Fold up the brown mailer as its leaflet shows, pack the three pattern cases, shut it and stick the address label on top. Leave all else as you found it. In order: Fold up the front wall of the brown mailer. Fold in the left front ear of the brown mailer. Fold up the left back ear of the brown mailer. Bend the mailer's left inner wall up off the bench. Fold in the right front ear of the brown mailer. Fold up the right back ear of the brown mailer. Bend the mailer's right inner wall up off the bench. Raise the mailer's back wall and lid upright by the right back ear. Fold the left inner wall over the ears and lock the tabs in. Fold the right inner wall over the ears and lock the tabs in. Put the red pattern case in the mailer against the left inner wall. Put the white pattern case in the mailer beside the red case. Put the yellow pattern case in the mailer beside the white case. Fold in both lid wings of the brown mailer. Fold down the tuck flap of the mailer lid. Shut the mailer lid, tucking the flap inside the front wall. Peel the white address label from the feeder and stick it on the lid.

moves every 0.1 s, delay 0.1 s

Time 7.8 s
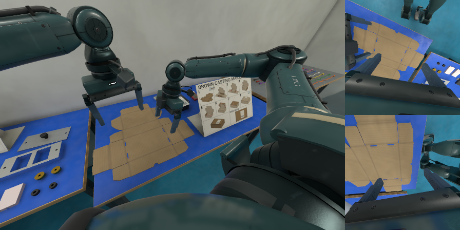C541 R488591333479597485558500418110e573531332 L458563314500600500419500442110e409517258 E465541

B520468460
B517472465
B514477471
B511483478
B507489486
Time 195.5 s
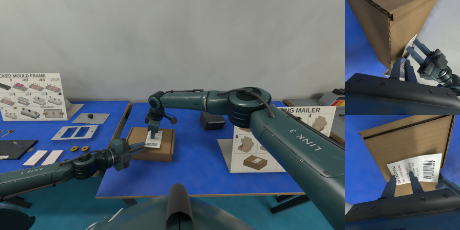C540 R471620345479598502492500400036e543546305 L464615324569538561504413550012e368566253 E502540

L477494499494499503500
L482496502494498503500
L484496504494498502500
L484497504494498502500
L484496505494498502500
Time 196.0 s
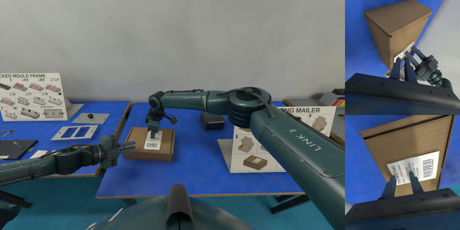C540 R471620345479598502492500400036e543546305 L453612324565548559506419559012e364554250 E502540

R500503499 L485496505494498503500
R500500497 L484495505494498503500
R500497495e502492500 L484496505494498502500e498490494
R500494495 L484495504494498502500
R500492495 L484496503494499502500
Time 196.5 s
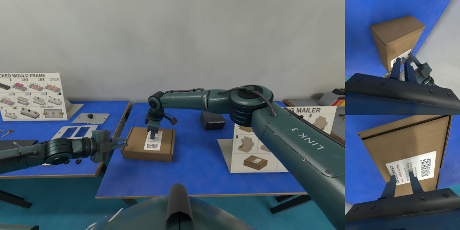C540 R471619343479598502492500400035e544545305 L445610326561556556507426567012e364546248 E502540

R500493491 L484494504494499503500
R499494481 L481494504493498503500
R498497475 L483494503494498502500
R498502476 L491497501496499501500
R499508483 L498499501
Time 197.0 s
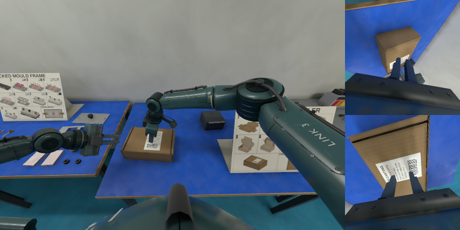C540 R471616335479598502492500400035e547541306 L436607328557565551507434575012e363545244 E502540

R499514491
R499513497
R499507499
R500504499
hold
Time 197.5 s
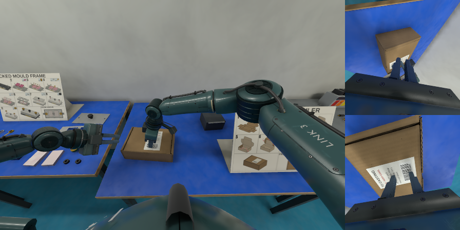C540 R470620332479598502491501400035e548542306 L436607328557565551508435575012e363545244 E502540

hold
R500493499499499500525e499494500 L496500501499500501540
R501482499e503485499 L492499502497499501540
R506472499 L488497503496499501540
R515471498 L486495503495499502540
R529477496 L484495504494498503540
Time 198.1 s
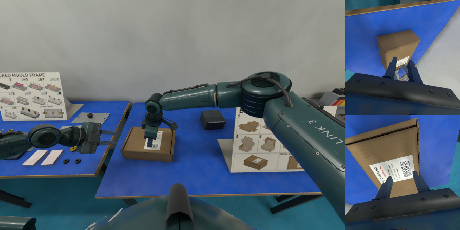C540 R471613331479598502492500400059e550536305 L434606329555567549508438578033e363545243 E502540

R541484494 L481496504493498503538
R547488493e545486494 L480496504493498503500
R547489493e544487491 L480495504493498503500
R547489493e544489488 L481495504493497503500
R547489493e544491485 L483496504493498503500
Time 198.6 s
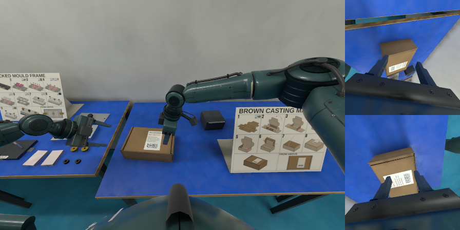C540 R491605329479598502492501400060e570529303 L424604331550576542508447585078e363545242 E502540

R547489493e542492483 L485497504494498503500
R544490493 L487497503495499502500
R535492494 L489497502497499501500
R525494496 L492498502498499501500
R513497498
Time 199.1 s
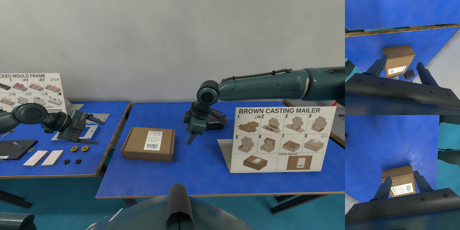C540 R514600325479598502492501400060e591526294 L416602332546581536507456590080e363544244 E502540

hold
hold
hold
hold
hold
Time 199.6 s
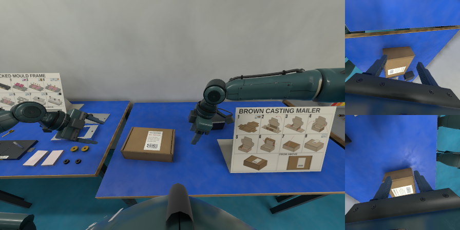C540 R517599325479598502492501400060e594526292 L415602333545582535507457590080e363544244 E502540

R499500500
hold
hold
hold
hold
hold
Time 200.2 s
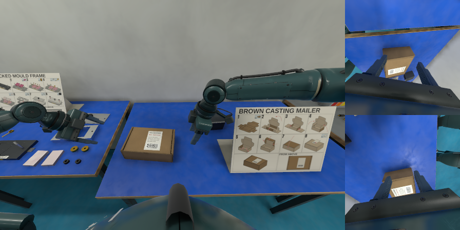C540 R517599325479598502492501400060e594526292 L415602333545582535507457590080e363544244 E502540

hold
hold
hold
hold
hold
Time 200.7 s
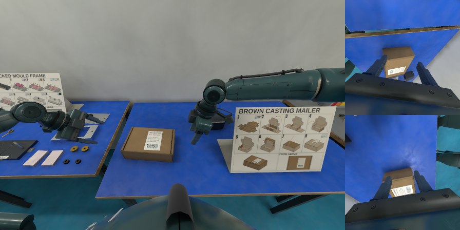C540 R517599325479598502492501400060e594526292 L415602333545582535507457590080e363544244 E502540

done
